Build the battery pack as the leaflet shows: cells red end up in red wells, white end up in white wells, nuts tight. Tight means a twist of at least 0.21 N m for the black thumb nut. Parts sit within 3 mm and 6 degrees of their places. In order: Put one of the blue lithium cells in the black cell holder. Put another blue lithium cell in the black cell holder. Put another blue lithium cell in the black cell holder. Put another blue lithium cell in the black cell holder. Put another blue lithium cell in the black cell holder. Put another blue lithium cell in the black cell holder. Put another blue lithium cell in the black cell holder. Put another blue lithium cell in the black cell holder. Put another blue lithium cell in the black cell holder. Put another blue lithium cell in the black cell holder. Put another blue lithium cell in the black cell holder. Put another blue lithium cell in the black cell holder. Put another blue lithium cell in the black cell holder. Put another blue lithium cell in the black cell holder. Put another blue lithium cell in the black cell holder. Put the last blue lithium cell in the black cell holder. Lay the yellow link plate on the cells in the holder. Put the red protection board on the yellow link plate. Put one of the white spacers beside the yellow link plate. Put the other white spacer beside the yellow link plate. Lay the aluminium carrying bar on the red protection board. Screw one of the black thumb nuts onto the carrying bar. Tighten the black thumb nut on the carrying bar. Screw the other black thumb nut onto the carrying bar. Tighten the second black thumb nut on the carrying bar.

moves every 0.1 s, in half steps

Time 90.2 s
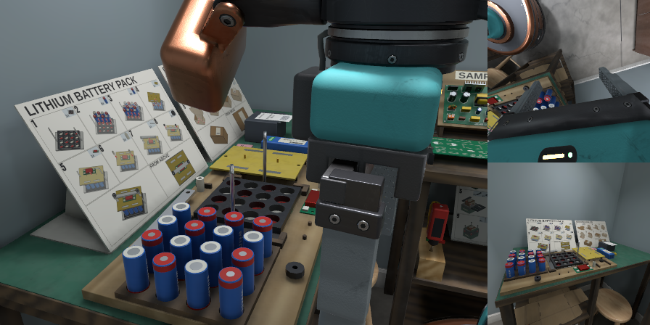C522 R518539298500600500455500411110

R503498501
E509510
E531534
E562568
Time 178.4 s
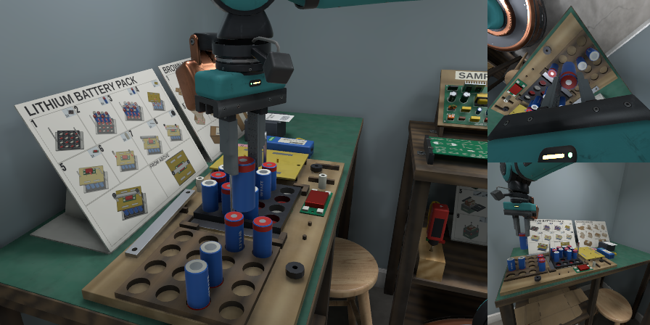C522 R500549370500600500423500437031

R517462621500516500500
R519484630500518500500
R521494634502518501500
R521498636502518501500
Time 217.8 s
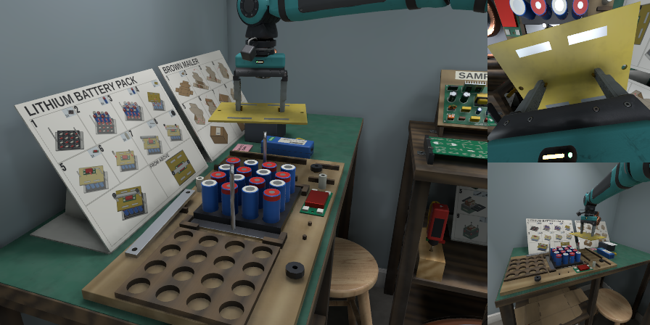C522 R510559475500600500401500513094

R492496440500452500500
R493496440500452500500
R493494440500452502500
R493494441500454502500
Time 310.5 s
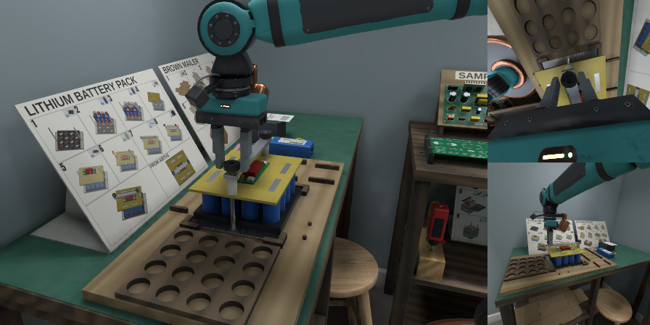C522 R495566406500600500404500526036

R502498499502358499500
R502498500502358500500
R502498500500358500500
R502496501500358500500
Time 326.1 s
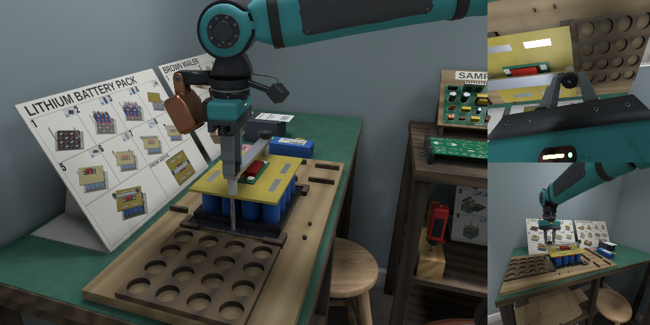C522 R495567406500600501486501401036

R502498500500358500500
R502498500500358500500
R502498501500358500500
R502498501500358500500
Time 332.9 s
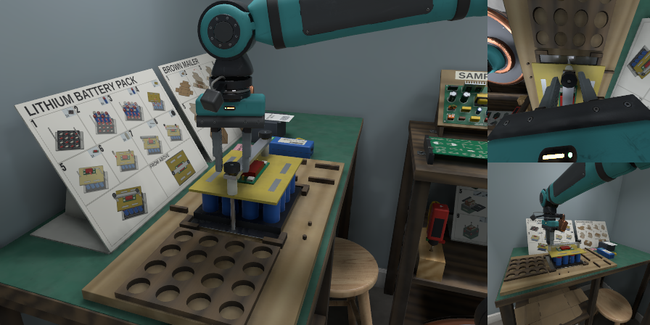C522 R495567406500600500400500497036

R502498500502358500500
R502496500500358500500
R503496499500358500500
R503498500500358500500
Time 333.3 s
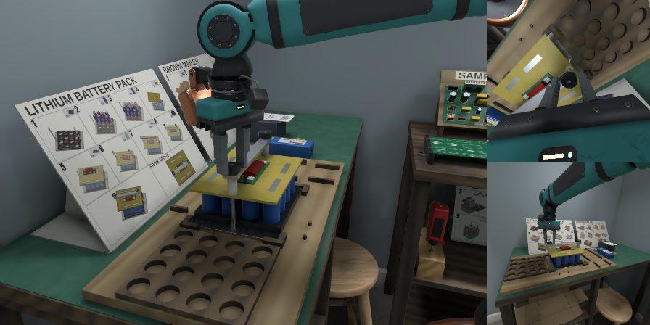C522 R495567406500600500435500424036

R503498500500358500500
R503498501500358500500
R502498501500358500500
R502498500500358500500
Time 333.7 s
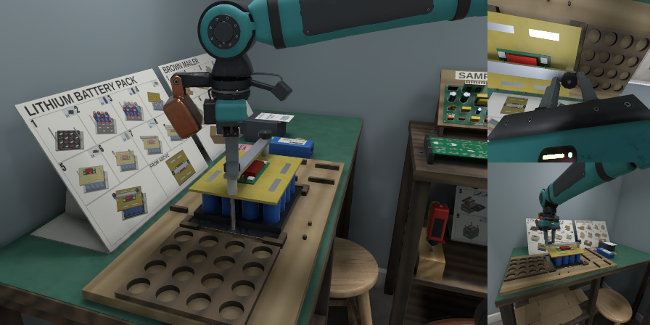C522 R495567406500600501513501401036

R502498500500358500500
R502498501500358500500
R502498501500356500500
R503498500501356499500
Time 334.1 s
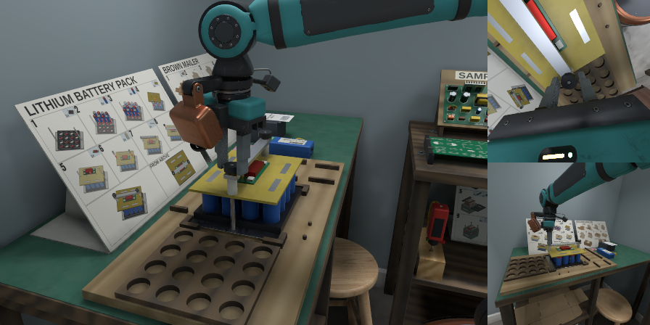C522 R495567406499600501582501443036

R502498499501358497500
R502498499501358497500
R502498500500358498500
R502496500500358500500
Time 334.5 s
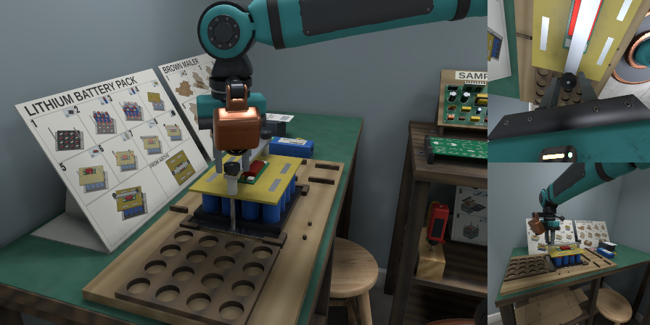C522 R495567405500600501597500523036

R502496500500378500500
R502498501500422500500
hold
hold
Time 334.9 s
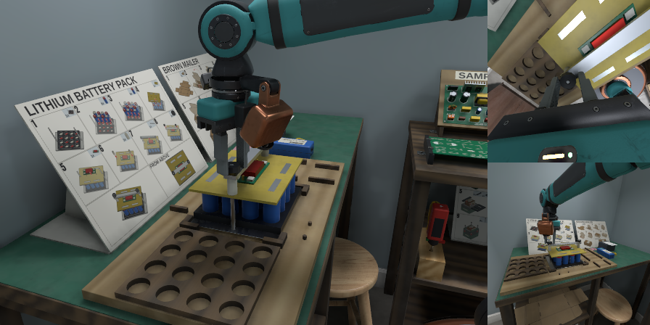C522 R495567406500600500571500570036

R503498500500498500481
hold
hold
R504496501
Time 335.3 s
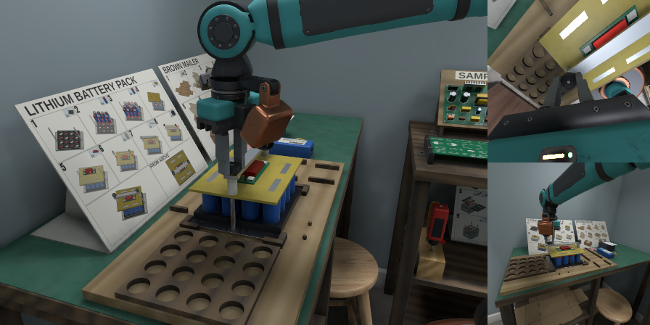C522 R495567405499600500570500571027

R504496501500520500500
R504496501500562500500
R504496501500600500500
R504496501500624500500
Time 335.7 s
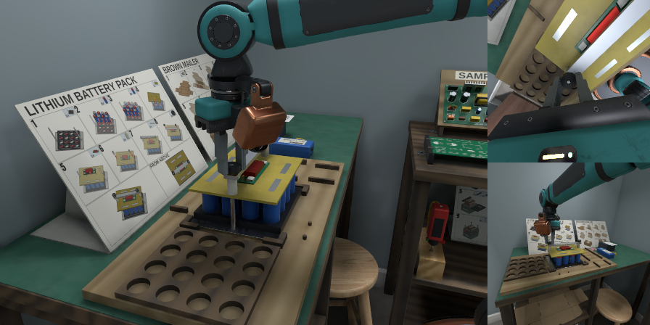C522 R495567405500600500587500549027

R503496502500632500500
R504496501499634502500
R504496501500636502500
R504496502500636502500
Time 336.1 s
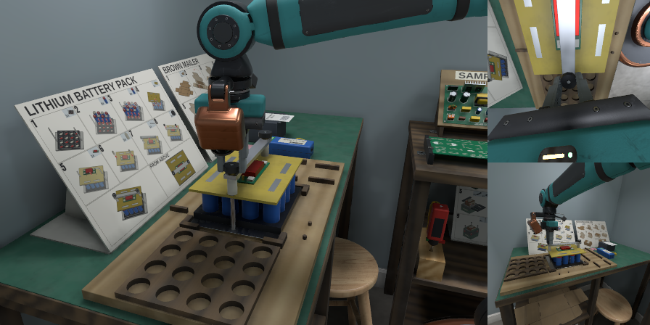C522 R495567405500600501597500475027

R504496501501634502500
R503496501501634502500
R504496502500634503500
R503496503500636503500
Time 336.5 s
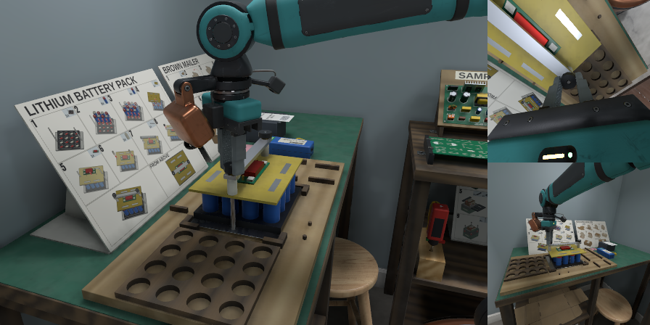C522 R495567405500600500559500419027

R503498502501634503500
R504498501499634502500
R504498503500634502500
R502498502500636502500
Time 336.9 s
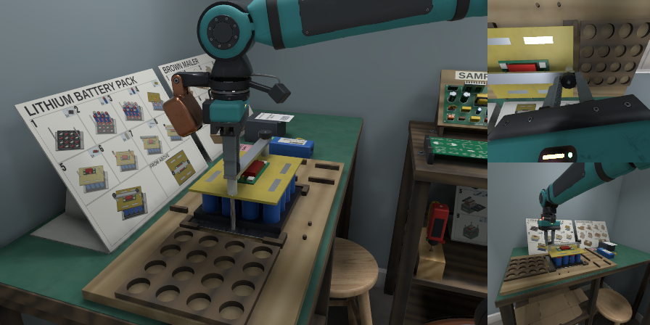C522 R495567405500600500476500403027

R502498501500636502500
R504498503501636502500
R504498502501634502500
R503498503501634501500
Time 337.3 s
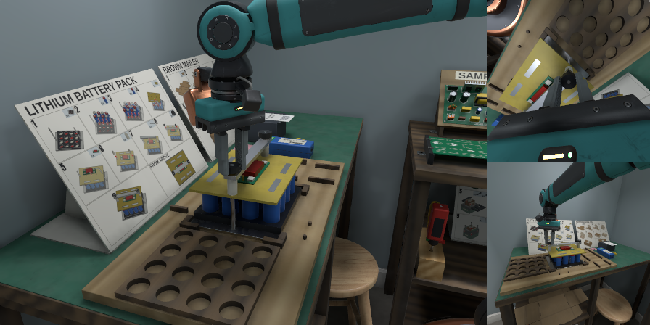C522 R495568405500600500414500449027

R503498502502634501500
R503498503500636500500
R504498503500616502500
R504498502500576502500
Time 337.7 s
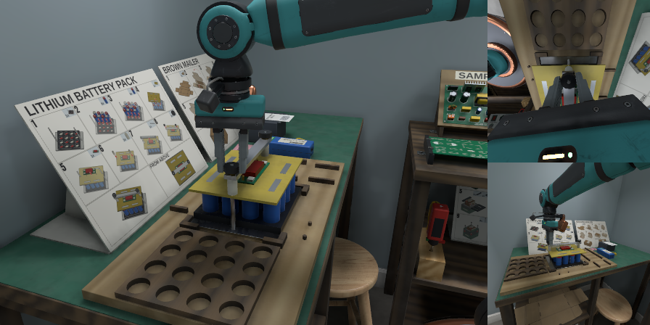C522 R495568405500600500402500522027

hold
hold
hold
hold
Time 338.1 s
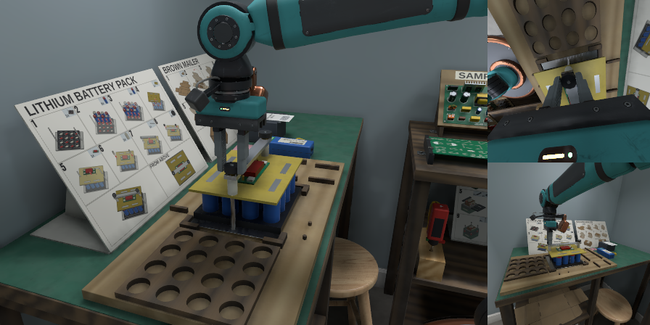C522 R495568405500600500407500536027

R503498503500532500500
R503498503500564500500
R503498503500588500500
R504496503500590500500
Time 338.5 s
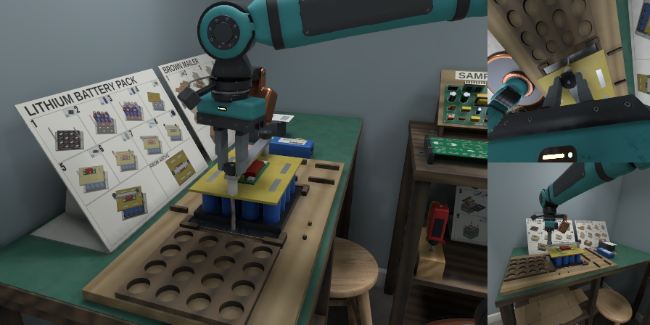C522 R495568405500600500416500554027

R504496502500566500500
R504496501500538500500
hold
hold
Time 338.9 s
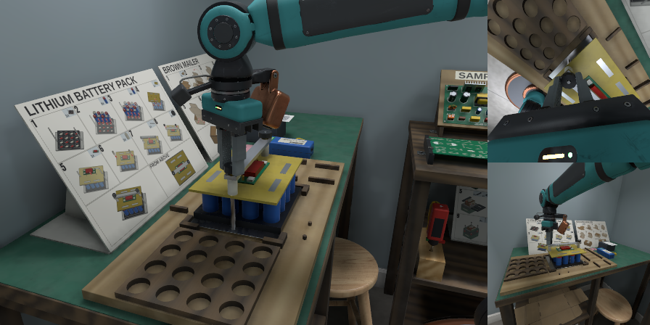C522 R495568405500600500439500579027

hold
hold
R503496502500534500500
R503496502500560500500
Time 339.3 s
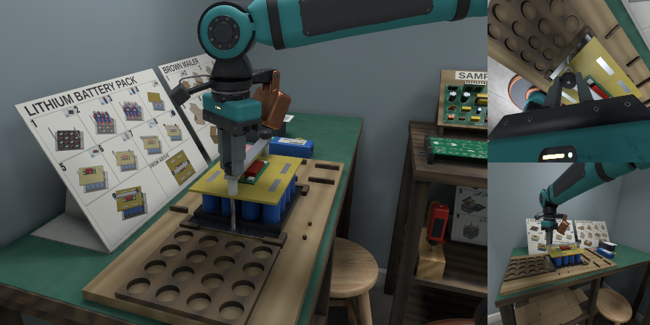C522 R495568405499600500446500584027

R503496502500558500500
hold
hold
hold
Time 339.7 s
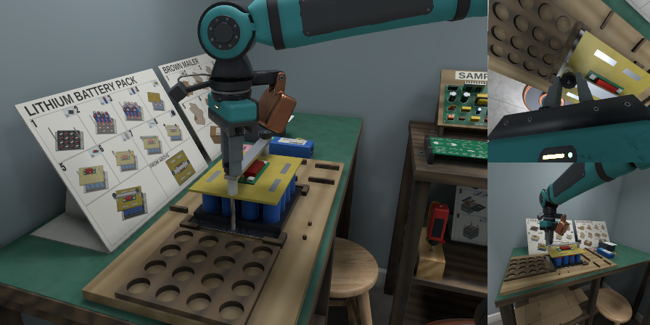C522 R495568405499600500463500593027

hold
R502498501500500500500
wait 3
R502498501500500500513
hold
hold
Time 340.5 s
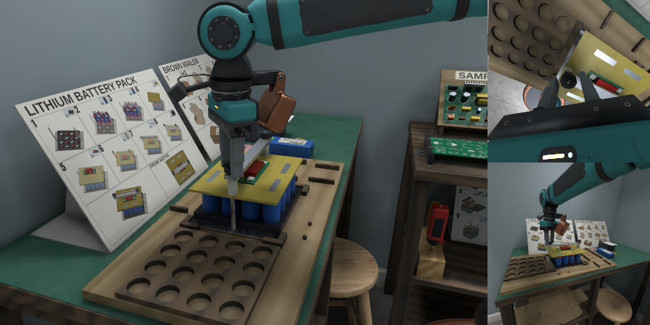C522 R495568405500600500463500593040

hold
R503496499500498500500
R504496501500484500500
R504496501500460500500
R504498502500440500500
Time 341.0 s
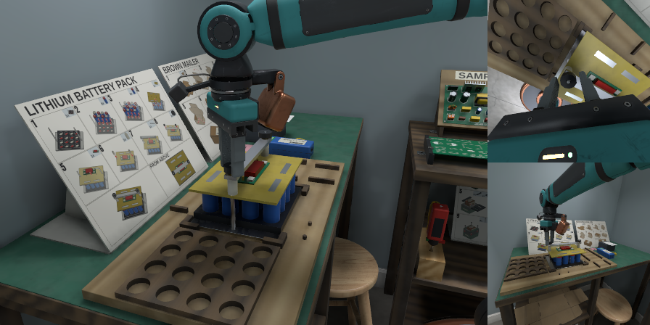C522 R495567406500600500455500590040

R504498500502430501500
R503498499502444501500
hold
R501498501500488500500
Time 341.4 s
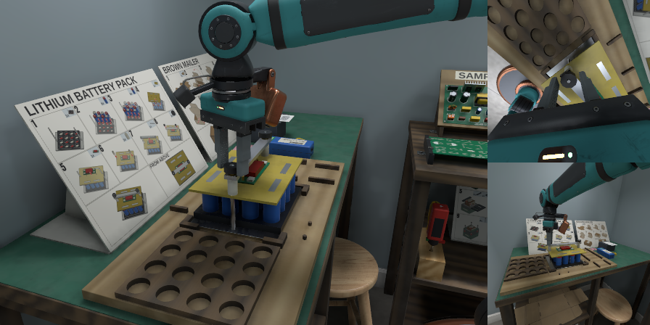C522 R495567405499600500430499571040

hold
hold
hold
R501484499
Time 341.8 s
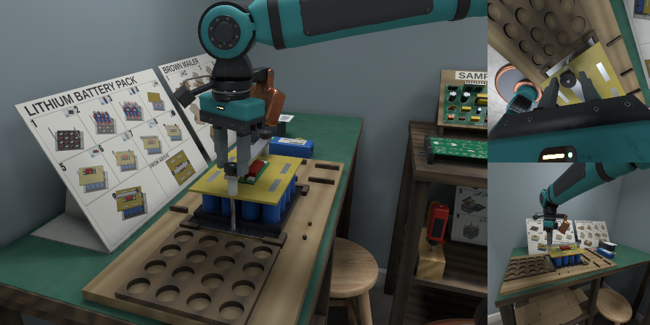C522 R495567406500600500428499569040

R504470502
R508456514500494500500
R513454531500486500500
R524466560500474500500
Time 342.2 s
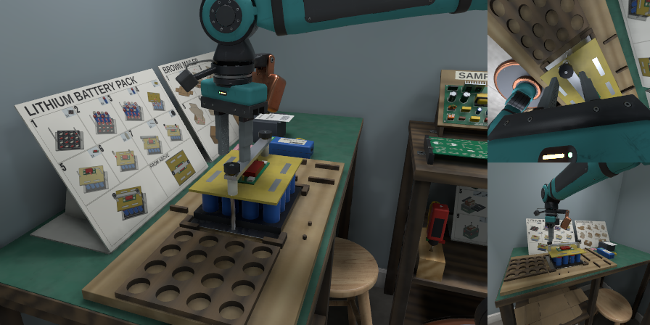C522 R496561409500600500425500566040

R532482584500462500500
R540492602500456500500
R542496608500452500500
R542496608502452499500
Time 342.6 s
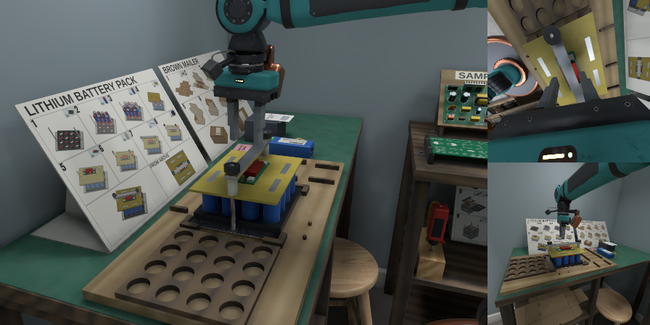C522 R502560425500600500410500544040

R543496609502452499500
R542498608502452499500
R541500606502454499500
R538510595502458499500
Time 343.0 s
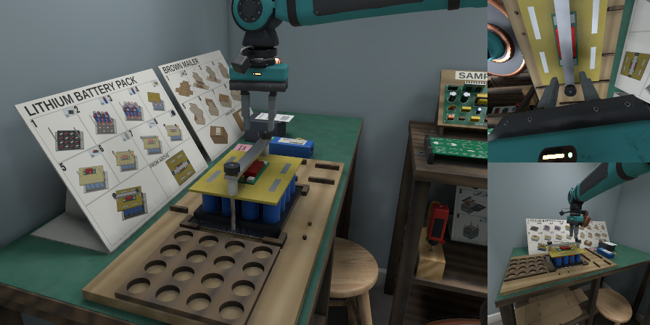C522 R509560444500600500402500518040

R531522579502464500500
R522534551500476500500
R512540525
R504530508
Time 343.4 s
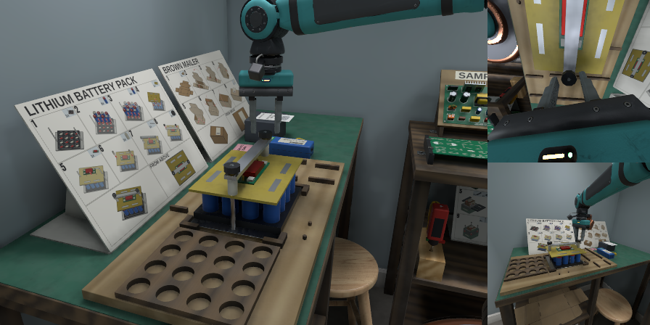C522 R512566452500600499400500504040

R502514500502500500500
hold
R502498498502500500477
hold
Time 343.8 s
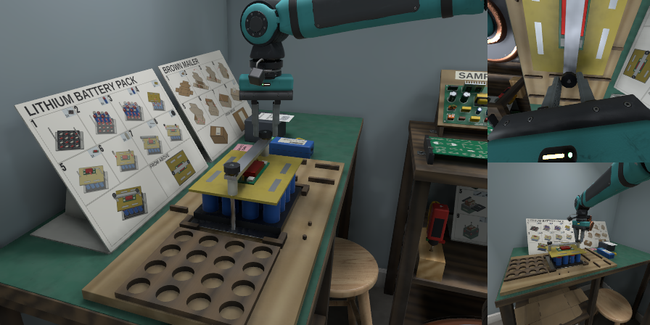C522 R512567452500600500400500504027

hold
hold
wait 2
R502498500500532500500
R502498500500558500500
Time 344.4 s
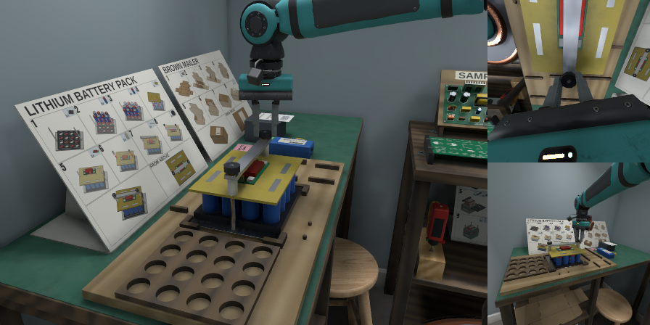C522 R512567452500600500401500512027

R502498500500558500500
hold
hold
hold
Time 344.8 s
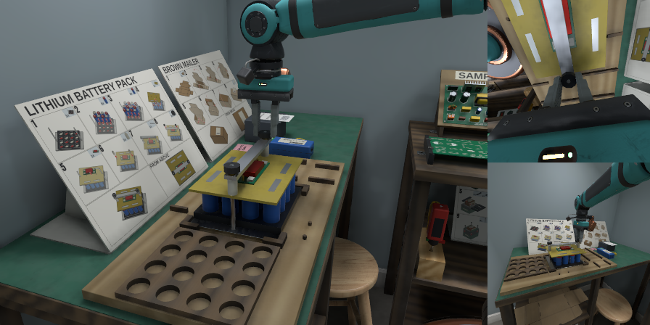C522 R512567452500600500405500531027

hold
R502498499500504500513
hold
hold
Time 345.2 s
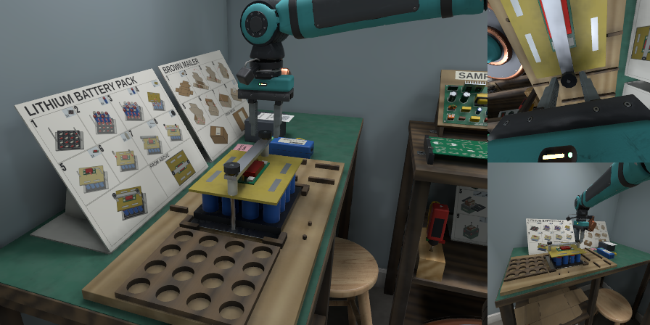C522 R512567452500600500405500532040

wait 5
R501498497
hold
hold
hold
R502478499
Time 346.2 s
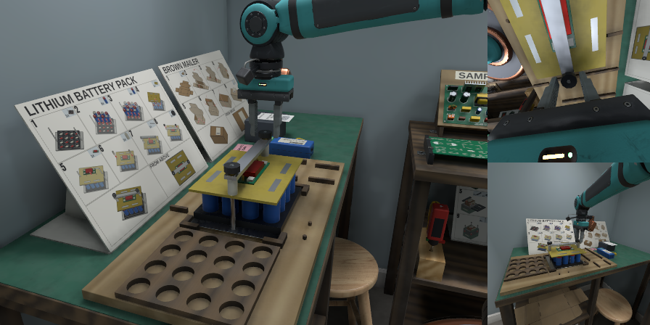C522 R512567452500600500405500532040

R501454497
R500422494
R497404486
R495394479
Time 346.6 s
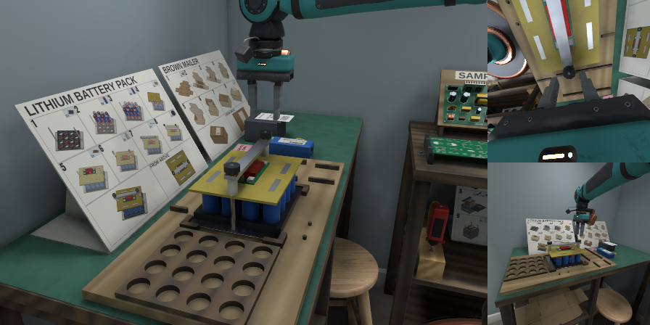C522 R512554451500600500405500532040

R492398471
R492414471
R493436475
R497462486
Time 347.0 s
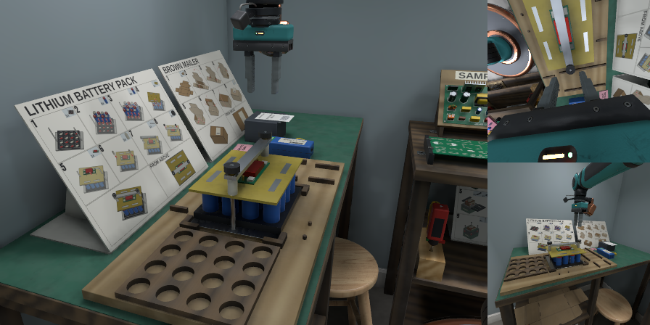C522 R510542447500600500405500532040

R500480494
hold
hold
hold
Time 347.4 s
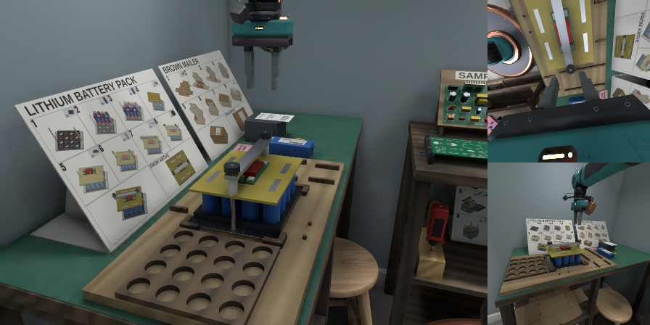C522 R510539446500600500405500532040

hold
hold
hold
hold
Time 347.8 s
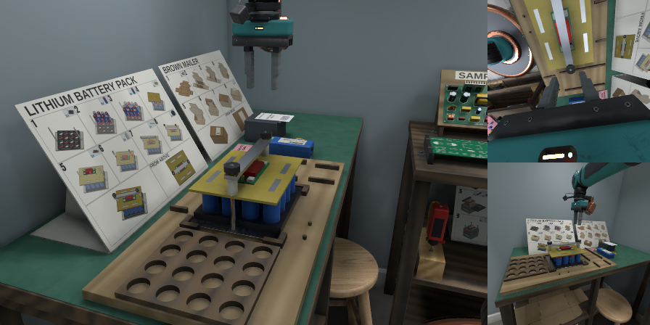C522 R510539446500600500405500532040

hold
hold
hold
hold
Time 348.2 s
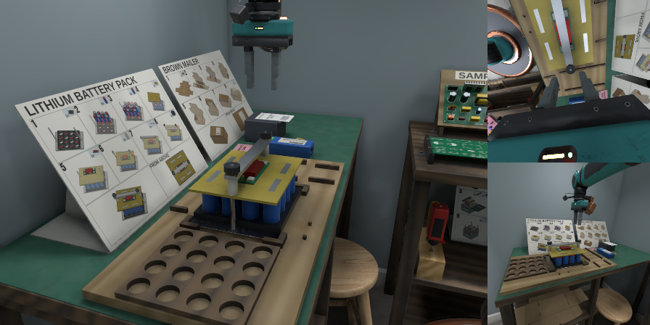C522 R510539446500600500405500532040

done
